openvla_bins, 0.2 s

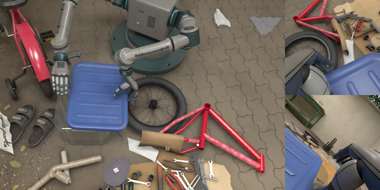R -372 -27 1310, -5 93 36, 22 36 -91, 87, tips 32 0 123, 21 102 120, 4 102 123, -12 103 120, -28 100 99. L -92 17 1367, -52 77 38, -83 -33 -45, 74, tips 15 0 122, 21 -94 122, 4 -83 123, -13 -86 121, -28 -95 102. Camera 1408, 9 -56 -82

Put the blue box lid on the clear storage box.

134 116 117 128 128 128 248 122 125 128 128 128 128 128 128 128 128 128 128 128 128 128 128 128 128 128 128 128 210 128 128 128 128 128 128 128 124 128 128 125 128 128 128 128
